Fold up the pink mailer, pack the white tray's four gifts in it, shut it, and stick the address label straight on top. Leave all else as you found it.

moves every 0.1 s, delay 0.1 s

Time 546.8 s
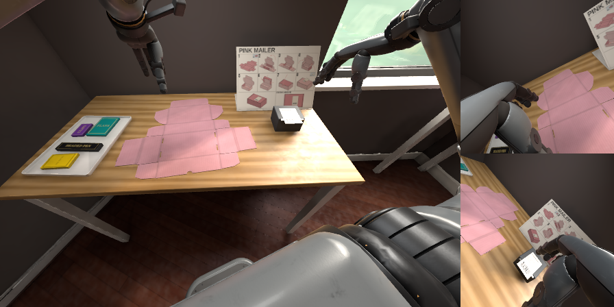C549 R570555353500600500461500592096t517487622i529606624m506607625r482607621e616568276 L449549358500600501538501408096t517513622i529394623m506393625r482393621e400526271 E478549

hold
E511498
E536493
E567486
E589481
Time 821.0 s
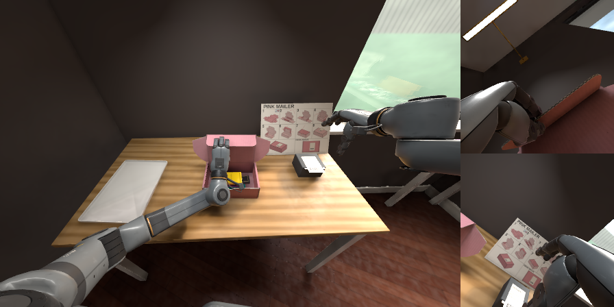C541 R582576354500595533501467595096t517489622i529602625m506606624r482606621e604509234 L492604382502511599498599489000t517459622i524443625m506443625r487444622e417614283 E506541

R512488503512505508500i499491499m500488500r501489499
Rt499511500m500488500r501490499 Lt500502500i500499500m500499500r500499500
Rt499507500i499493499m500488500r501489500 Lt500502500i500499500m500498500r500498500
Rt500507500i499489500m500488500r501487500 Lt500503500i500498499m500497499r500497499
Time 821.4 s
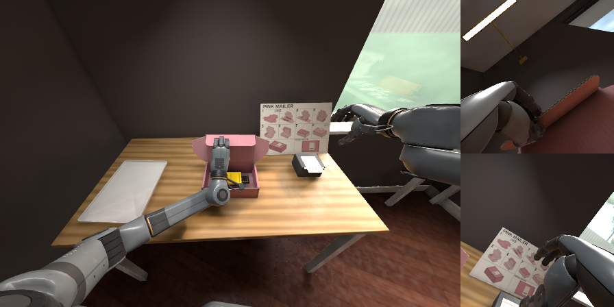C541 R585572356494589545510456589069t517506623i528591625m506592624r483593621e615524229 L491604382502511599498599489003t517460623i525441625m506441626r486442622e415614283 E506541

Rt501510500i500495500m500499500r501494500 Lt500510501i501492499m500492499r499493499
R501500500t500501500i500499500m500499500r500499500 Lt500516501i501486499m500486499r499488499
Rt500501500i500498500m500498500r500497500 Lt500519501i502480498m500485498r498483498
Rt500512498i499490499m500493499 Lt500516500i502481498m500485499r498481497
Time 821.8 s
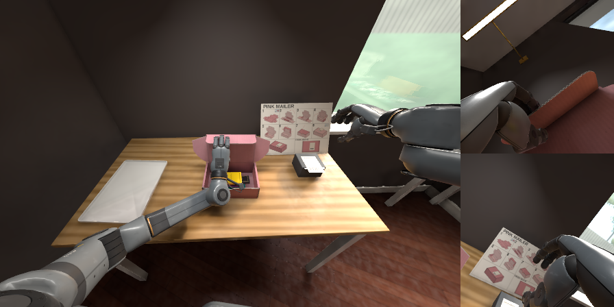C541 R585572356494589545510456589052t517515623i527583625m506585624r484583621e616524229 L492605382502511599498599489022t517470623i525431625m506431625r486433622e416614283 E506541

Rt499500500i500498500m500499500r500499500 Li501492500m500493500r499485497
Rt500497500i500501500m500499500r500499500 Lt500505500i500501501m500497501
R501499500501501501500t500493501 L500501500i500505501r500502501
R503498501504502503500 L499509501m500502500r501506502
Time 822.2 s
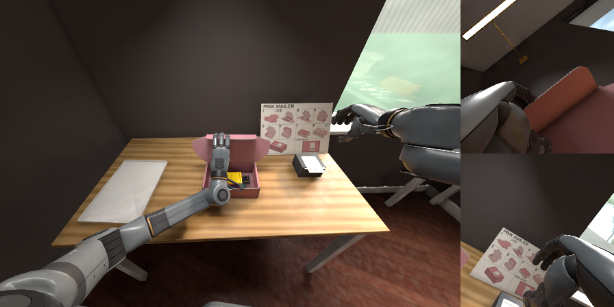C541 R585572356494589545510456589047t517517623i527579624m506581624r484581621e616524229 L492605382502512599498599488052t516485624i527416624m506417624r484413619e416614283 E506541

R505497503507503506500 L499517502i500504501r501506502
R506497504509504507500 L499515502m500503500
R506497505510504508500 L499505500i500505500r500503501
R504502506512505512500 L499491495m500503500
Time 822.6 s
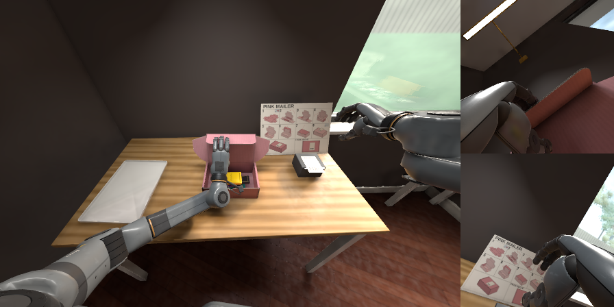C541 R587570357490584553517449584050t517513624i527580624m506580624r484580621e619531227 L491609383502511599498599489052t516486624i527418625m506418625r484418621e417615283 E506541

R502509508514506516500 L499480489
R497519511514506520500 L500477481i500503500
R491527513511505523500 L500479476r500500499
R484534515505505524500 L500484473
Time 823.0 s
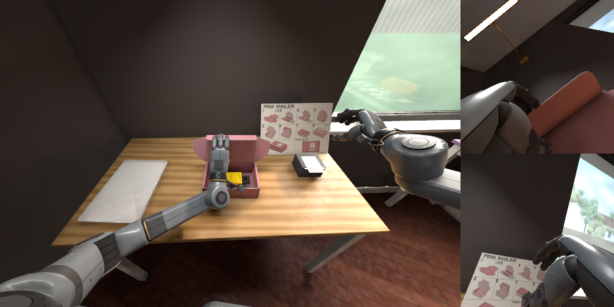C541 R587574362476566571540440569050t517513624i527580624m506580624r484580621e623541229 L491602377502512599498599488049t516486624i526421625m506420625r485420621e414615280 E506541

R476538516500505524500e503560525 L499487471r500499500
R468538517495505523500 L499490469i500498500e490503486
R464537516490505522500 L497493472499500498500
R461534515486506520500 L491498486494499491500
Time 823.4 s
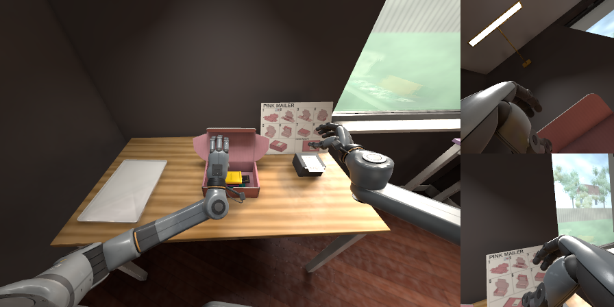C541 R576589369460556572563460566050t517513624i527580624m506580624r484580621e625565240 L491596364502512599499599488049t516486624i526421625m506420625r484420621e410617274 E506541

R459533514484507519500 L484504502489498484500
R457527515482507517500 L481504510487498481500
R456525514481507516500 L479505511486498480500
R453520514481508515500e474514544 L479505511485498480500
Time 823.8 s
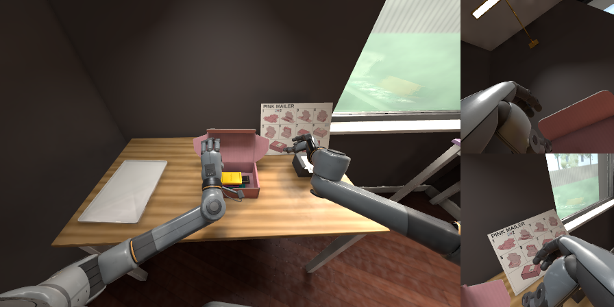C541 R560602375451559564575491566050t517513624i527580624m506580624r484580621e618579256 L485598364504525597518595475049t516486624i527421625m506420625r484420621e409619268 E506541

R455516512482508513500 L479505510485498480500
R472508507488505507500 L479505510486498480500
R490503502 L480505511486498480500e505506494
L481505510486498481500e505504496
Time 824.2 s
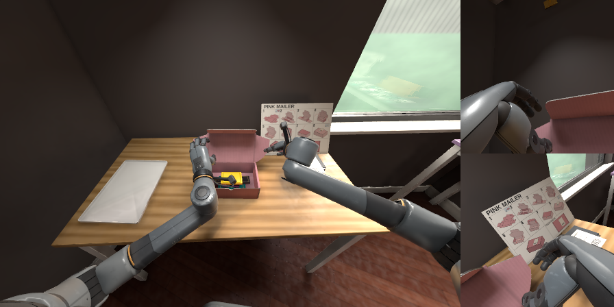C541 R543609379445564553580521556050t517513624i527580624m506580624r484580621e608584271 L476602369514545588548575454049t516486624i527421625m506420625r484420621e412622263 E506541

R502500499 L480505510485498481500e506504496
L479505511485498480500e507504498
L478506512485497480500e507503500
L478506512485497480500e506502502
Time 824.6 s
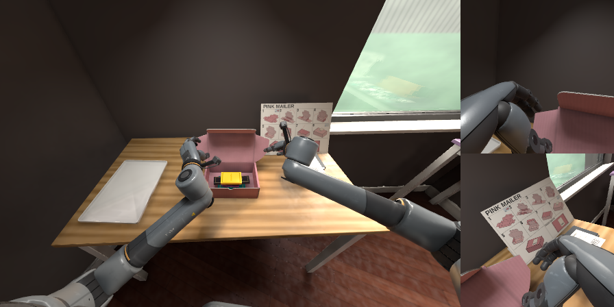C541 R543609379445564554580521556050t517513624i527580624m506580624r484580621e608584272 L467604374528558577567545442049t516486624i527420625m506420625r484420621e414624262 E506541

L479506511485498481500e505501504
L479506510485498481500e504500506
L478506511486498480500e504499508
L478507511485498480500
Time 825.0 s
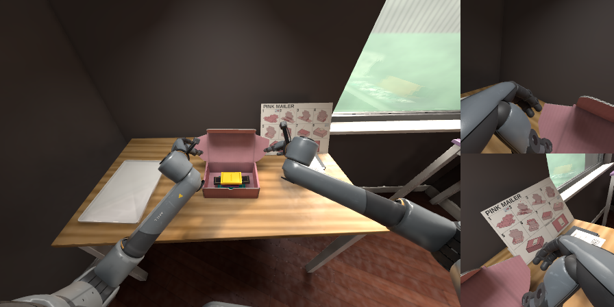C541 R543609379446564554580521556050t517513624i527580624m506580624r484580621e608584272 L459607378544563564577510437049t516486624i527420625m506420625r484420621e416624263 E506541

L480507510486498482500
L488503506491499489500
L496501502
hold
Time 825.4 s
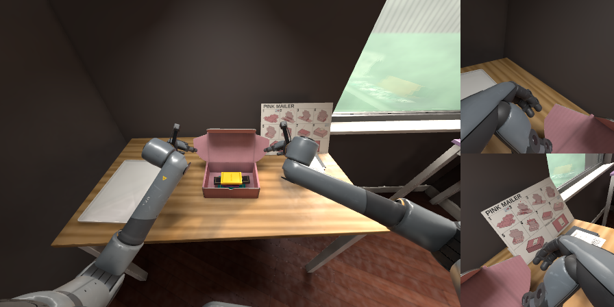C541 R543609379446565554580521556050t517513624i527580624m506580624r484580621e608584271 L452609381557562555577483439049t516486624i527420625m506420625r484420621e418624266 E506541

hold
hold
hold
R500504515 L500504514499499500500
R501508529 L501507529498499499500
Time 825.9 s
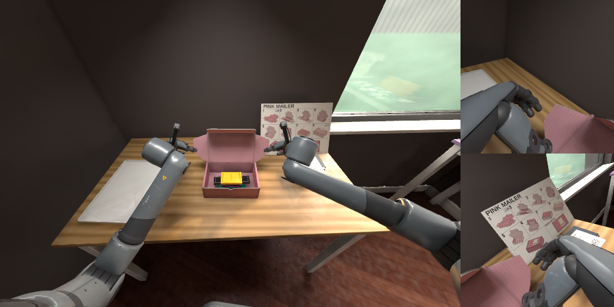C541 R543609379446564554580521556050t517513624i527580624m506580624r484580621e608584272 L452609381556562555578483439049t516486624i527420625m506420625r484420621e418624267 E506541

R500510536e484500519 L502510536497500499500
R498510535 L503510534497500499500
R491507526 L510507524498499500500
R484504517 L516504515499499500500
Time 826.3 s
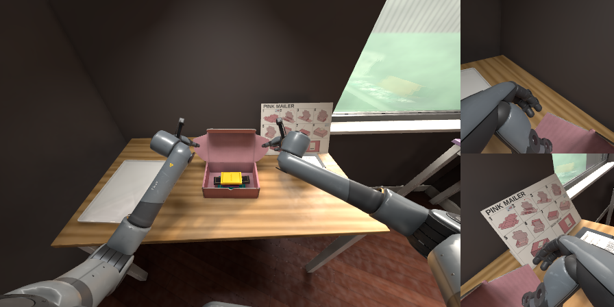C541 R543613392445565553580521556050t517513624i527580624m506580624r484580621e601585279 L453613394557563553578480440049t516486624i527420625m506420625r484420621e421620276 E506541

R488501508501499500500 L512501507e505496509
L505500502
R500500500500500500500
L500499499500500500500
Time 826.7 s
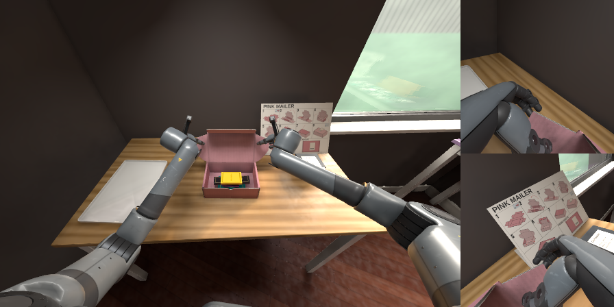C541 R538614397445564553579521557050t517513624i527580624m506580624r484580621e596586283 L458614399556564552578479441049t516486624i527420625m506420625r484420621e424618281 E506541

hold
Rt500504500i500497500m500498500r500497500 L500500500t500497500i500503500m500503500r500503500
R499500499t500506500i500495500m500495500r500495500 L500500499t500495500i500505500m500505500r500505500
R499500498r500495500 Li499505500m500505500r500505500
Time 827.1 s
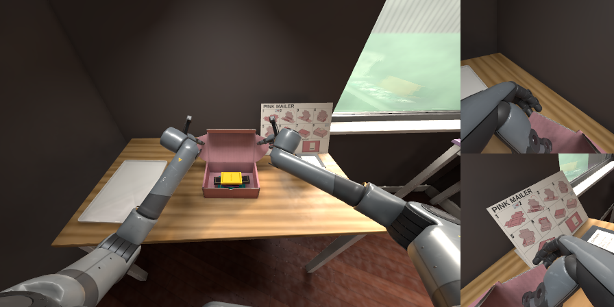C541 R538614397445564553580521557047t517515624i526579624m506579624r485578621e596586283 L458614399556564552578479441046t516485624i526422625m506422625r485421621e424618281 E506541

R500499498t500504500i500496500m500496500r500495500 L501499498t500495500i499506500m500505500r500505500
R500499498t500504500i500496500m500496500r500499500 L501499498t500496500i499506500m500505500r500505500
R499499498t500504500i500496500m500496500r500501500 L501500498t500496500i499506500m500505500r500505500
R499499498t500504500i500496500m500496500 L500500498t500496500i499506500m500505500r500506500
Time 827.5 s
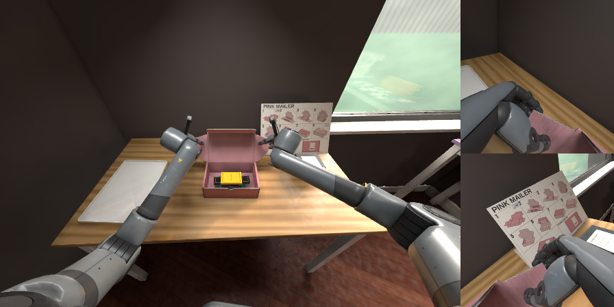C541 R538614397445564553580521557036t517521624i526573624m506573624r485575621e596586283 L458613398556564552578479441034t517479624i526430625m506429625r485427621e424619281 E506541

R499499498t500504500i500496500m500496500 L500500498t500495500i499506500m500505500r500500499
R499500498t500504500i500496500m500496500 L501499498t500495500i499506500m500505500
R500500498t500505500i500496500m500496500 L501499498t500495500i499506500m500505500r500499500
R500499498t500505500i500496500m500496500 L501499498t500495500i499506500m500506500
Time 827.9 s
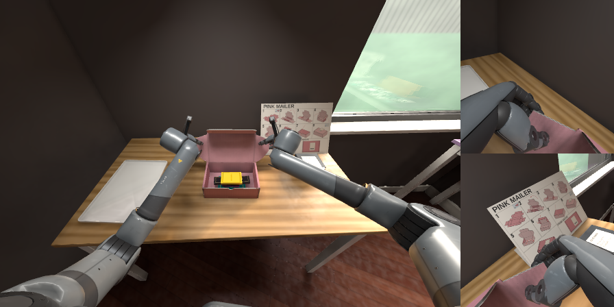C541 R538614396445564553580521557027t517525624i526569624m506569624r485577621e597586283 L458613398556564552578479441023t517475624i525436625m506434625r485428621e424619280 E506541

R499499498t500504500i500496500m500496500 L500500498t500495500i499507500m500506500r500499500
R499499498t500504500i500496500m500496500 L500500498t500494500i500503500m500500499
R499500498t500504500i500496500m500495500 L501499498t501491498i500505498m500502499r500501500
R499500498t500505500i500496500m500501500 L501499498t502483494i499509496m500504498r500502500
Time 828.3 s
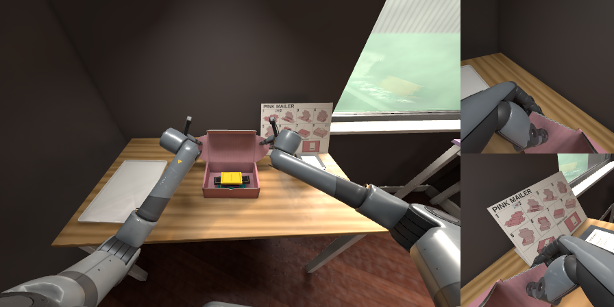C541 R538614395445564553580521557016t517531624i525563624m506564625r485577621e597586282 L458613397557564552578479441014t516470624i524442626m506438625r485427621e424619280 E506541

R499499498t500500499i500496500 L501499498t503477491i499513494m500507497r500503499
R499499498500501500500 L501499498500499500500t503481493m500507497r500503499
R498499496502508498500t500508498i500496499m500496499r500499500 L501499496502492503500t503483494i499509497m500508497
R496499493504514495500t501517495i499493497m500493498r500498500e490506505 L503499494504485505500i499507498
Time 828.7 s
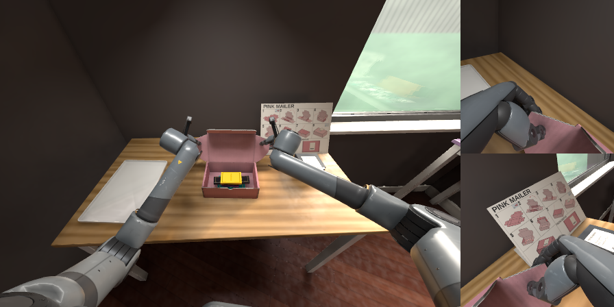C541 R537613395445564553580521556014t517532623i525560625m506565625r485576621e597586282 L459613396557564552578479441003t516463622i524448622m506440624r485429620e424619279 E506541

R494498491506517494500t502523492i499489496m500492498r500497499e486507507 L504499492506482505500t503483493r500502500
R494498491508517495500t503519493i499490496m500493498r500497499 L505500491507482505500t504482493i499508497
R493499491510516496500r500497500e481517503 L506500490509484505500
R492500489511513497500m500494497e480523499 L507500488511487504500
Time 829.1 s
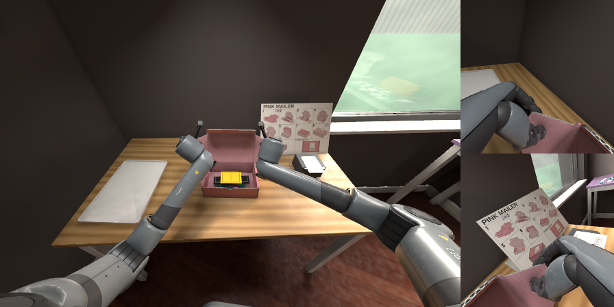C541 R536613391466561571593510536002t516540622i524556623m506561624r485573620e592590284 L460612393536561570592490462002t516464622i524448623m506443623r485431620e429622278 E506541

R491500488513508498500t504517493m500494498r500498500e486525492 L509500487514492502500t503482493i499509497r500502500
R489500487515502499500i499492497r500497500e492525486 L510501487515498500500
R487500486512497500500e496523483 L511501487512503499500
R486500486508494500500t503514494i499490496r500498500e498520483 L513500486508506499500t503485494i499512495m500506498r500501500
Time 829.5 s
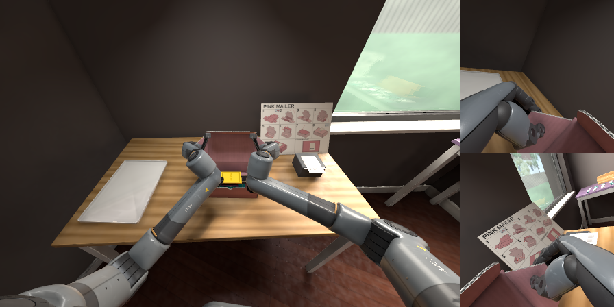C541 R533612386474547584596502529000t517543621i524557623m506559624r485570621e586600281 L463612388528547584595498469000t516460621i524447624m506444623r486433620e430625271 E506541

R485502486505494500500i499488496m500495498r500498500e496518485 L514501486505506500500t503486495i499514494r500501500
R485503486502495500500t503513495r500498500e493518486 L514503486502505500500r500501500
R486505486m500497499r500498500e490519486 L513505486m500503499r500501500
R487507485500498501500t502514494r500498500e488519485 L513507485t502484494m500502500r500501500
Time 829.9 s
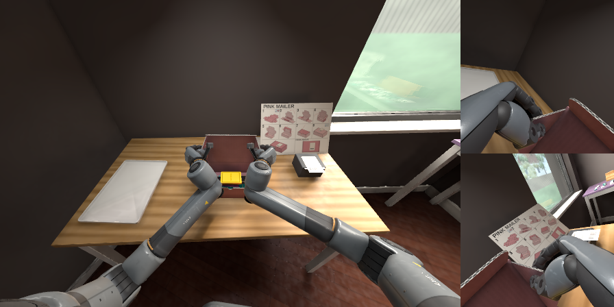C541 R528613381469543585594500535000t518542622i524557624m506557623r486568621e585608275 L468612382534542584593500462000t517461622i524446624m506447622r486434620e428627265 E506541

R489510484r500498500e489519482 L510509484500501500500t502483493i499513494m500501500r500501500
R491512484501499500500i499490496m500499499r500498500e490518481 L508511484501501499500
R493513484501499500500e495514482 L506513484501501499500
R494514484501498501500i499488496r500498500e500510484 L505514484501501499500
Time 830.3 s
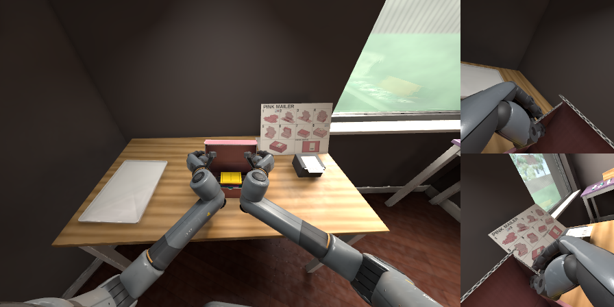C541 R525616374469540586594499534000t518542622i525559624m506558623r486565621e580616268 L470616375534540586593500463000t517461622i524444625m506445624r486435620e427629260 E506541

R495515485501498501500e499511482 L504514484501501499500
R496515485501499501500e495513479 L504514485501501499500t502485494m500503498r500501500
R497516486t501514494i499485494m500497499r500498500e496511481 L502515486
R497517487500499501500i499483494e496510480 L501516487500501500500
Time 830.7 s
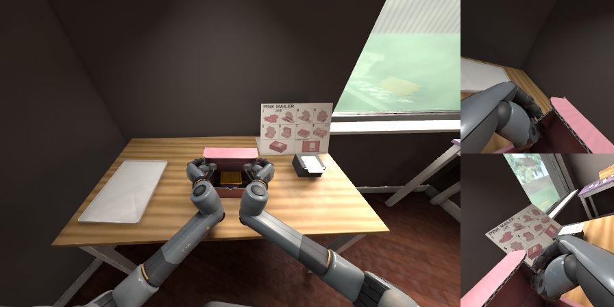C541 R525621367470537588594500533000t518542622i525560624m506558623r486564621e579621260 L470621368533536587594500465000t517461622i524443625m506445623r486436620e426630252 E506541

R499518488501499501500e494511479 L501517488500500500500t502485494i499518493m500503499r500501500
R500518489i499486495r500498499e496509480 L499517489501500499500
R502519490500499500500i499485494e497508481 L497518490
R503518491501499500500e496507480 L496517491501501500500
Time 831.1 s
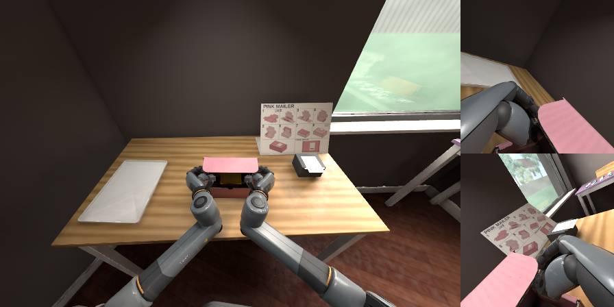C541 R526627362470535589595500532000t517542622i525559624m506557623r486561620e577625251 L469627363532534588594500466000t516461622i524445625m506446623r486437620e423630246 E506541

R502512494e497504486 L498511495
L499505498
Rt503516493m500497499
Lt503482493i499514494m500501499r500501500
Rt502512495i499490496m500498499
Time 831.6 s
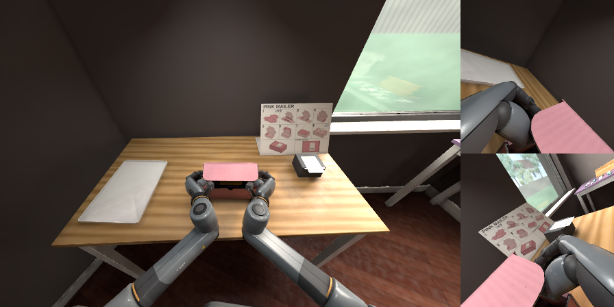C541 R527631360470534589595500533000t516541622i524557623m506557623r486561620e576627246 L469631362533533588594500465000t516462622i524446624m506446623r486437620e421630243 E506541

Rt501504499i500497499m500499500
Rt500499500i500501500m500501500r500501500
Rt500499500i500501500m500502500r500502500
Rt500499500i500502500m500503500r500503500
Rt500498500i500502500m500503500r500503500
Rt500492500i501506500m500506500r499506500
Rt500489501i501508501m500506501r499506501
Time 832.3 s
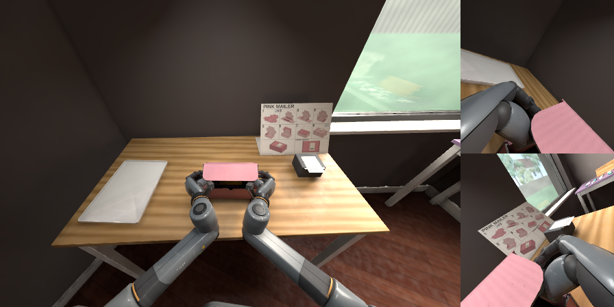C541 R527631360469534589594500533006t516538622i525560624m506560623r486564620e576627245 L469631362533533588594500465000t516462622i524446624m506446623r486438620e421630243 E506541

Ri501506501m500505501r500504501
Rt500494501m500503501r500500501
Lm500500501r500501500
Rm500501500
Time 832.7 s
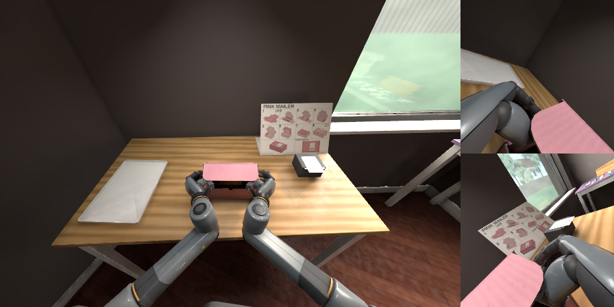C541 R527631360469534589594500533023t516527624i525567625m506566624r486568621e576627245 L469631362533533588594500465000t516462622i524446624m506446623r486438620e421630243 E506541

R500500498m500501500
R502500487
R504500475500501501500
R509500472
R514500474
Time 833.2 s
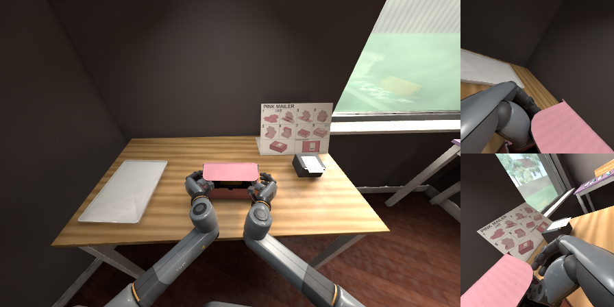C541 R528631355469534589595500533024t516526624i525567625m506567624r486568621e578627241 L469631362533533588594500465000t516462622i524446624m506446624r486439620e421630243 E506541

R521500479e512498471
R524500484e510497471
R516500491
R505500497
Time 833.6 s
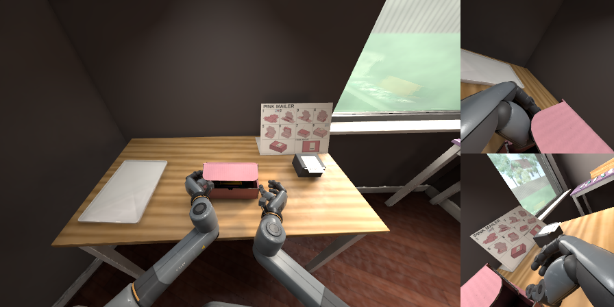C541 R536631345469534589595501532024t516526624i525567625m506567624r486568621e583626229 L468630362533533588594500465000t516462622i524446624m506446624r486439620e421630243 E506541

hold
hold
R508481498t500497500i500503500m500503500r500503500
R515463497499499498500t500492500i501508500m500508500r499508500
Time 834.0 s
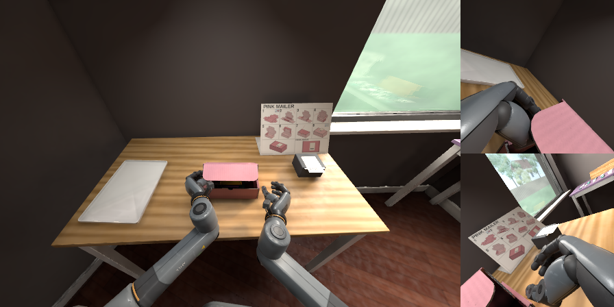C541 R537631344469534589595500532024t516526624i525567625m506567624r486568621e584626227 L469631362533533588594500465000t516462622i524446624m506446624r486439620e421630243 E506541

R518464506496494491500t500487500i501513500m500513500r499512500e521489507
R517475517494489483500t500485500i501514500m500514500r499513500e530483519
R514478521493487479500r499510500e531479524
R508476520492486479500e528478527
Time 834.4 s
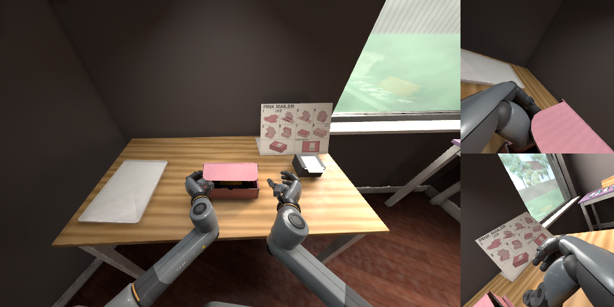C541 R544618347467543584591490541050t516514624i527580625m506580624r484580621e592621230 L469631362533533588594500465000t516462622i524446624m506446624r486439620e421630244 E506541

R499475517492486479500e523478530 Lt504483493i499515493m500501499r500501500
R493475515492486479500e519477534
R485474513492486479500e513477538
R479475512492486479500e507478541
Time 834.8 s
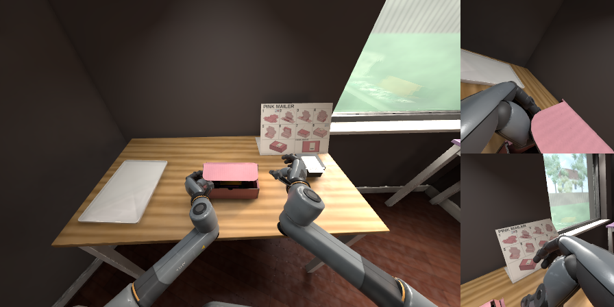C541 R544608354467562571573470561060t516508624i527585625m506585624r484585621e602612243 L468631362533533588594500465000t516462622i524447624m506446623r486439620e421630243 E506541

R471477510492486479500e500479544
R464481508492486479500e493480547
R456484506492485479500e484481549
R450488504492485479500e476482550
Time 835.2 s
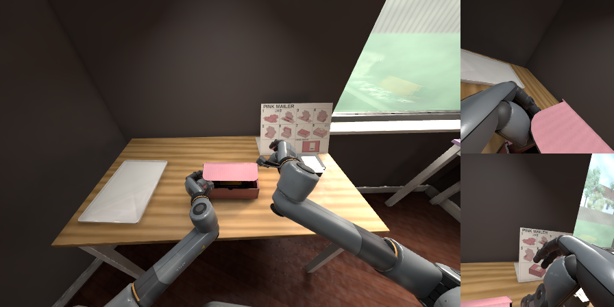C541 R532599358476579556547459578060t516508624i527585625m506585624r484585621e602603262 L468631362533533588594500465000t516462622i524447624m506446623r486439620e421630243 E506541

R443493502492486479500e467482551
R439499500492486480500e460483548
R441506498493488482500e460487538
R451514497495490486500e464491526
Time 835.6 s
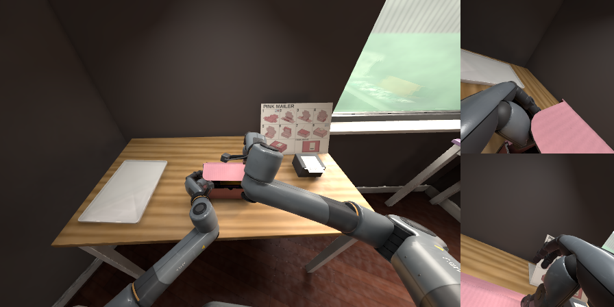C541 R509597358492590542516459590060t516508624i527585625m506585624r484585621e589595284 L468630362533533588594500465000t516462622i524447624m506446623r486439620e421630243 E506541

R470522498497494492500e480500510 Lm500500501r500501500
R490528499e495507498
R500529499 Lm500503498
R501526499
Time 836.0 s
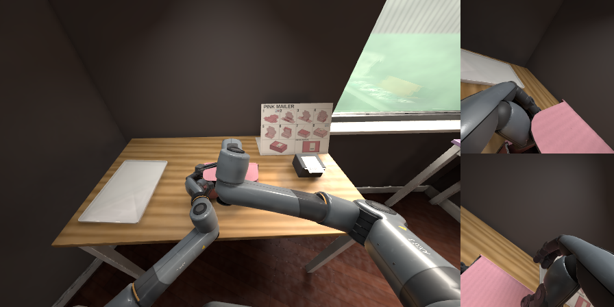C541 R496606357502593537502463593060t516508624i527585625m506585624r484585621e579594290 L469631362533533588594500465000t516463622i524447624m506446624r486440620e422630243 E506541

R500515499
hold
hold
hold
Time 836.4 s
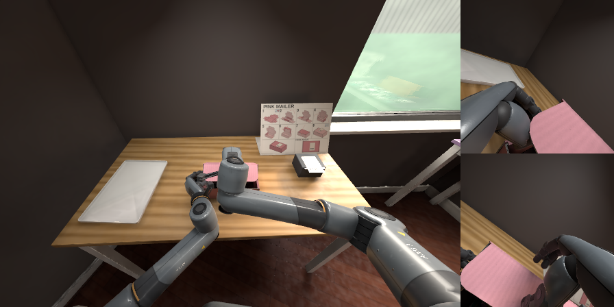C541 R496612357501593537502463593060t516508624i527585625m506585624r484585621e579597288 L468631362533533588594500465000t516463622i524447624m506447623r486440620e421630243 E506541

Lt502491497i499507497m500501500
Lt500501500i500501500m500501500
Li500499500m500499500r500499500
Lt500501500i500498500m500498500r500498500
Lt500501500i500498500m500497500r500497500
Lt500502500i500498500m500497500r500496500
Lt500509500i501488500m500490501r499491501
Lm500489501r499493501
